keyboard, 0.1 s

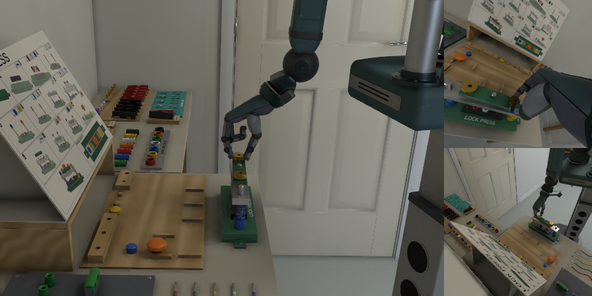R 49 432 1048, -5 98 -17, -96 0 28, 9, tips 13 30 124, 16 64 125, 7 45 63. Base. Camera 558, 1 37 93, 100 -3 0

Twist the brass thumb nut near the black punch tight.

> x1 thumb -3 -8 2 index -1 8 2
